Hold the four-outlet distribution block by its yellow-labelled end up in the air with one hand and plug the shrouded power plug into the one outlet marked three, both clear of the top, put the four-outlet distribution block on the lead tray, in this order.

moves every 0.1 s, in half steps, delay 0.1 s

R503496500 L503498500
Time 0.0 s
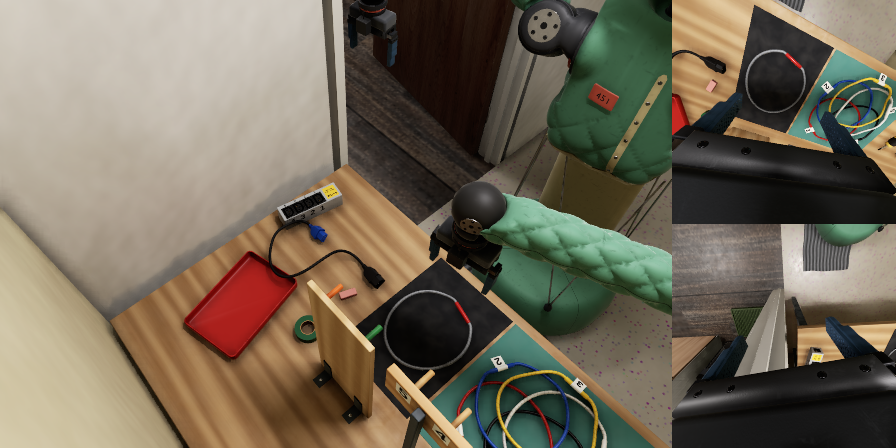C554 R514722540500600500576500435110e575635647 L551733385500600500576500435110e669692343

R503498500
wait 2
Re481494493 Le493500501
hold
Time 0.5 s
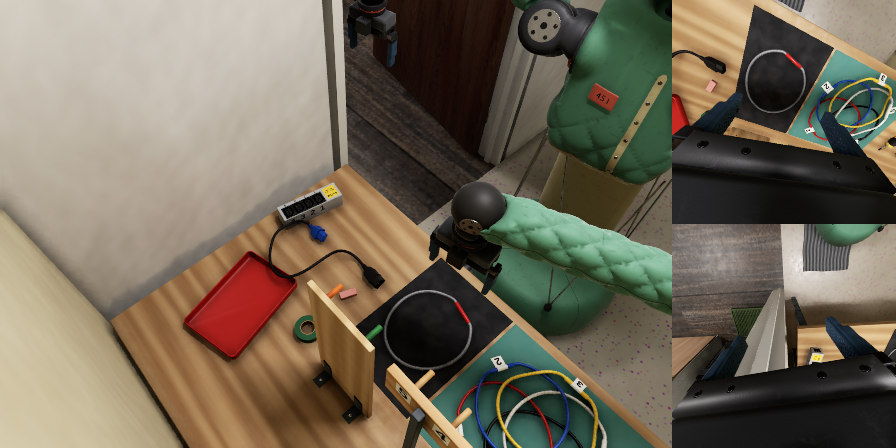C554 R514722540500600500576500435110e575635647 L551733385500600500576500435110e669692343

Re479488492 Le493496501
Re479488492 Le493496501
Re478486493 L503496500e493494501
Re475488493 Le493496501
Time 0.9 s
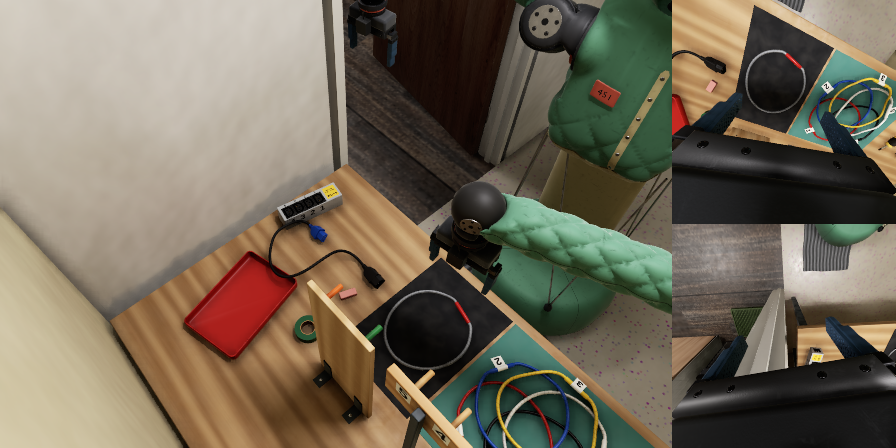C554 R514722540500600500576500435110e574632647 L551733386500600500576500435110e669691342

Re475484493 Le493494501
Re474482491 Le493492501
Re474480491 Le493490501
Re472480490 Le493490501
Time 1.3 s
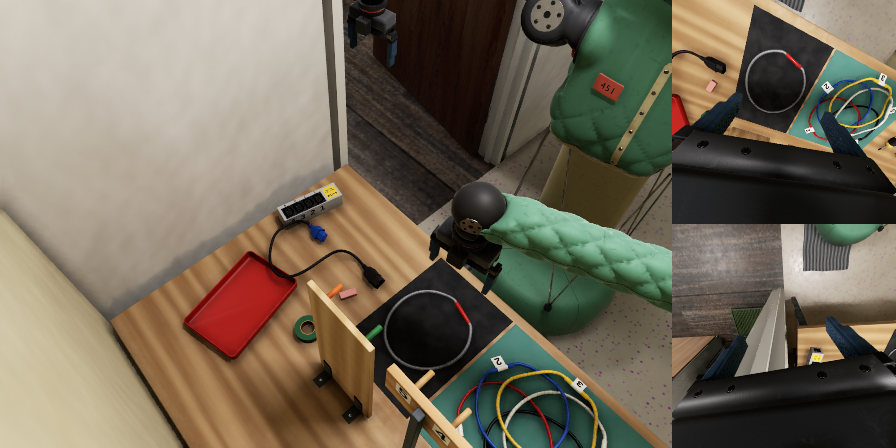C554 R514722540500600500576500435110e572628647 L551733386500600500576500435110e670688342

Re471478491 Le493490501
Re469476490 L503498500e491488502
R503498500e469476490 Le491486502
Re468478491 Le491488502
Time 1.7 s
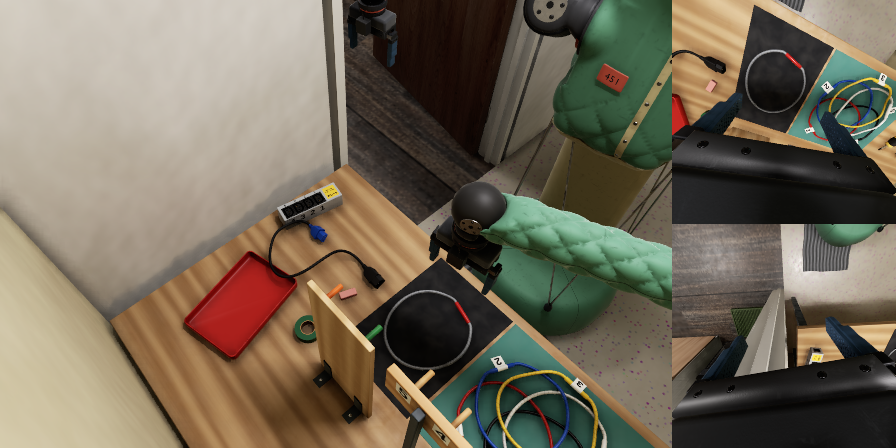C554 R514722540500600500576500435110e569622646 L551733385500600500576500435110e670685342

Re467476490 Le491486502
Re465474488 Le491484502
Re464476490 Le491486502
Re464478490 Le491486502
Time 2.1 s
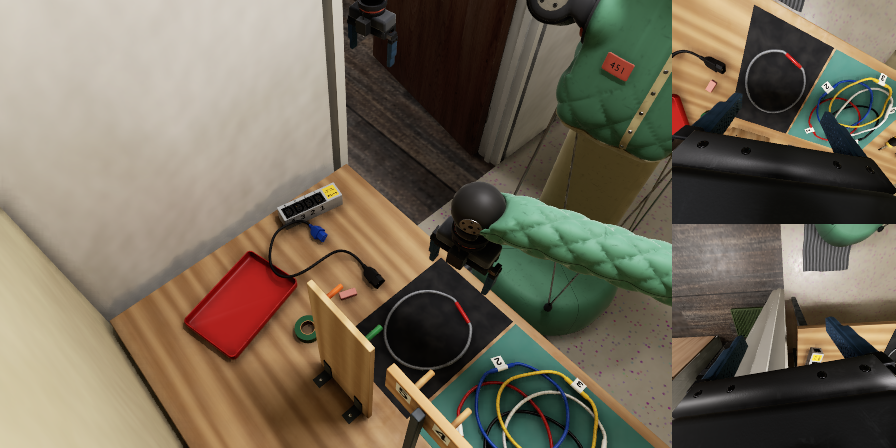C554 R514722540500600500576500435110e565616645 L551733385500600500576500435110e670681341

Re464478490 Le491484502
Re464478490 Le491484502
Re462480488 Le490486504
Re462482488 Le490486504
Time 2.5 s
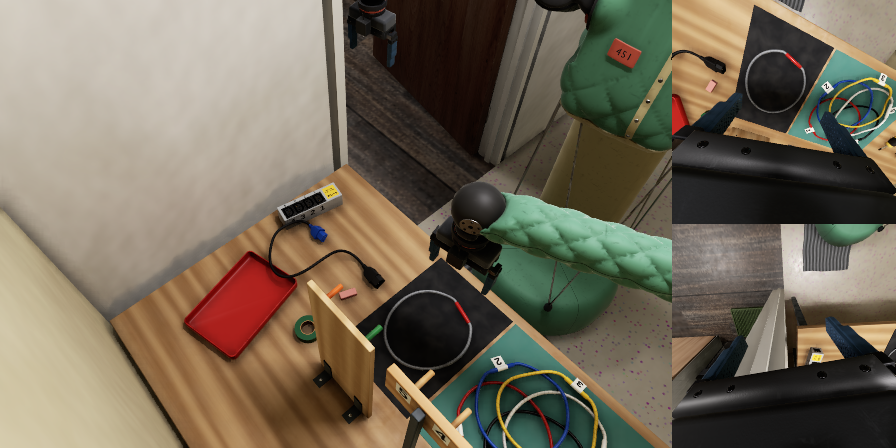C554 R514722540500600500576500435110e561609644 L551733385500600500576500435110e670676341

Re462482488 Le490484504
Re462482488 Le490484504
Re464484490 Le491484505
Re464488490 Le491486505
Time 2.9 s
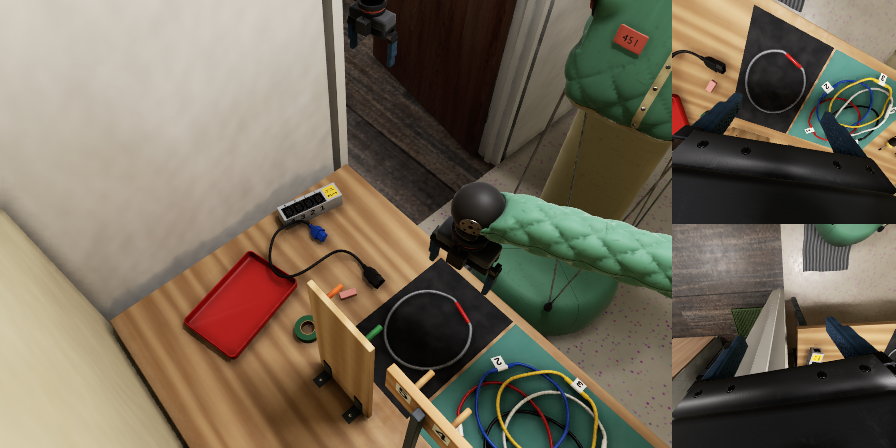C554 R514722540500600500576500435110e556603642 L551734385500600500576500435110e670672341

Re464488490 Le490484507
Re464490490 Le490484507
Re464492490 Le490486507
Re465492491 Le490486507
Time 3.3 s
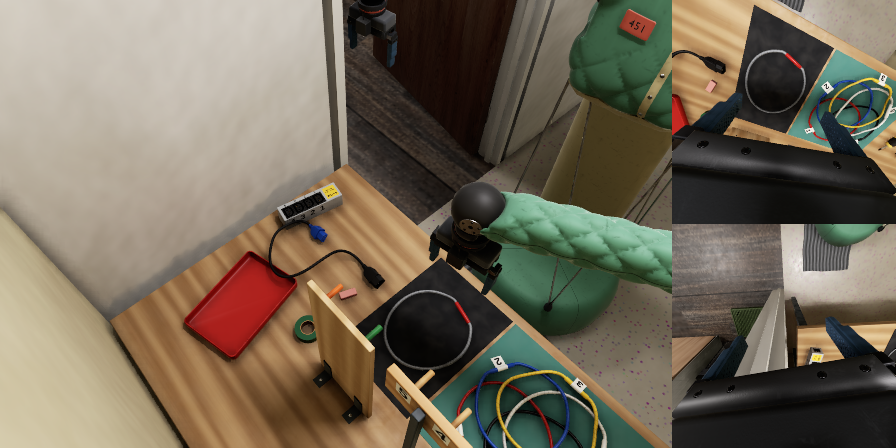C554 R514722540501600500576500435110e551598641 L551734385500600500576500435110e670667342

Re465494491 L503496500e490486507
Re465494491 Le490484507
Re465496491 Le488484508
Re466498492 Le488486508
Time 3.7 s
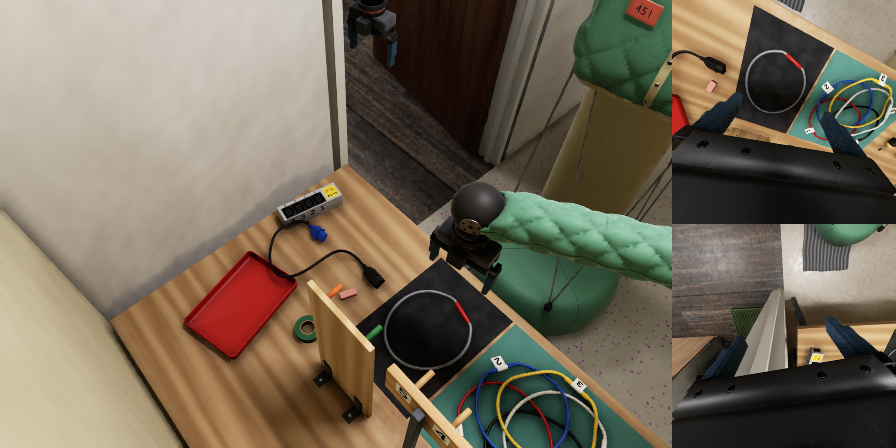C554 R514722540500600500576500435110e546593639 L551734386500600500576500435110e669663342

Re468498491 Le488486508
Re469500493 Le488486508
Re471502494 Le488486508
Re471502494 Le488486508
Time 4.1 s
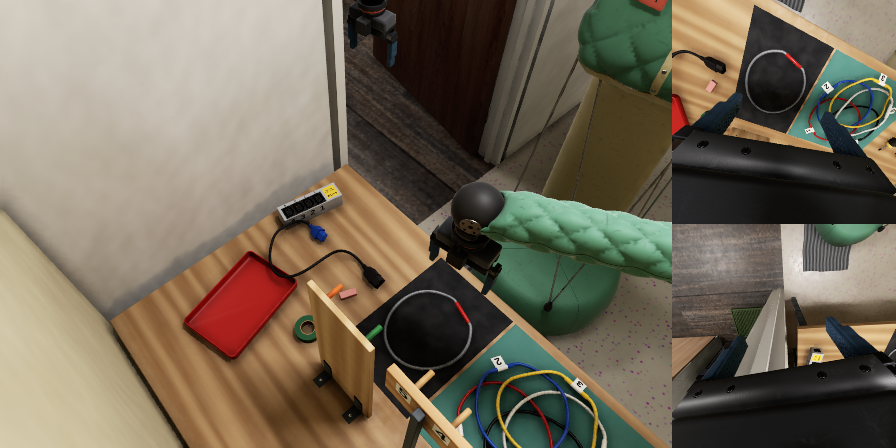C554 R514722540501600500576500435110e541590638 L551734385500600500576500435110e669659343

Re471502494 Le488486508
Re472504493 Le487486509
Re473506494 L503496500e487488509
Re475506496 Le488488511
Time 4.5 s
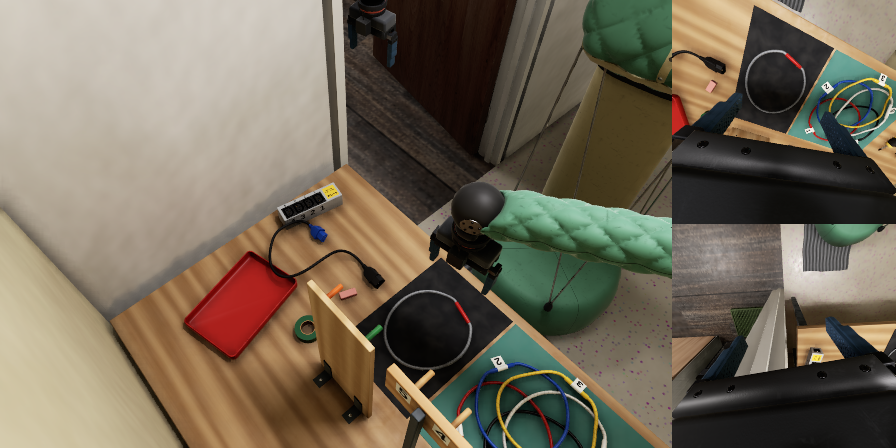C554 R514722540500600500576500435110e537587637 L551734386500600500576500435110e669655343

Re476506494 Le488486511
R504496502e479508495 Le487490509
Re480510496 Le487494509
Re483510496 Le488494508
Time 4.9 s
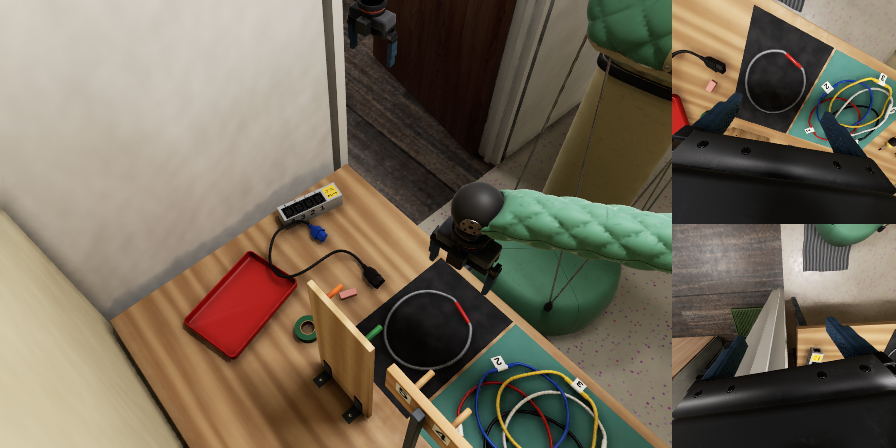C554 R514722540501600500576500435110e534585636 L551733385500600500576500435110e668651344

Re486510496 Le488494508
Re486512496 Le488498508
R503494500 L503494500
Re487514498 Le488498508
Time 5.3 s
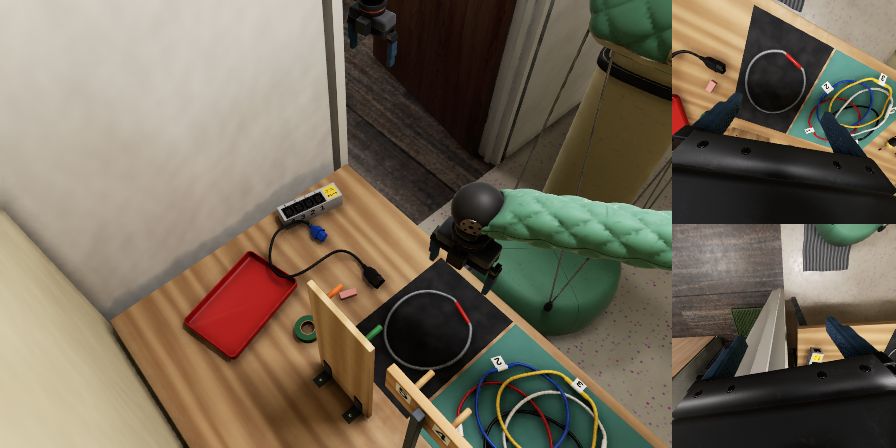C554 R514722540500600500576500435110e532584636 L551733385500600500576500435110e668649345

hold
hold
hold
hold
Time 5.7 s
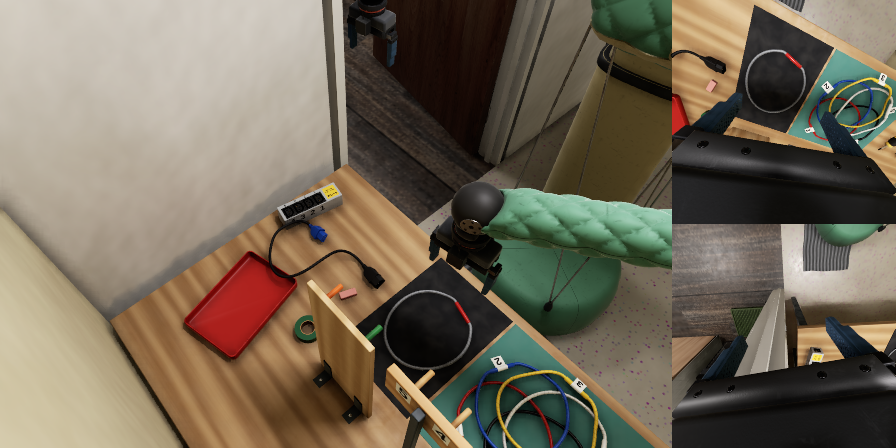C554 R514722540500600500576500435110e531584635 L551733385500600500576500435110e668648345

hold
R507498499 L501496501500500503496
R521504487 L497490505501502510500
R538512474 L491482508503502519494
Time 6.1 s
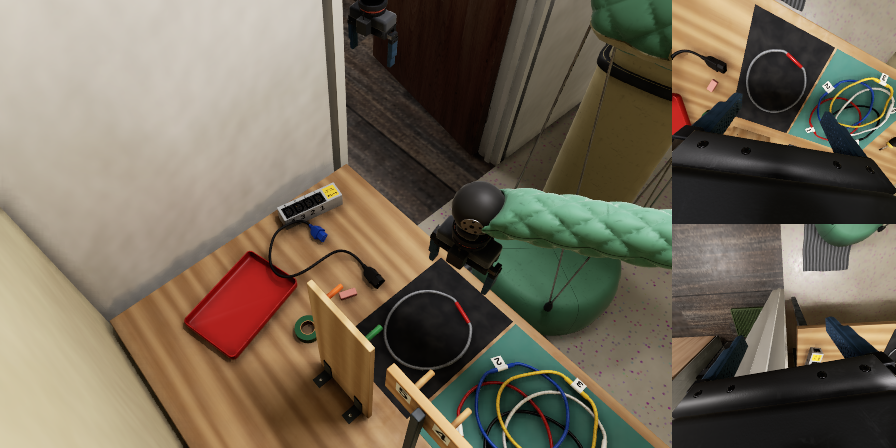C554 R515722540500600500576500435110e531584635 L551733386499600500576501435106e668648345

R556522461 L485476511504504526500
R564528451 L482474513507506532494
R561534442499502501500 L479474513507506534500
R550538439498504504500 L478474514505504536500
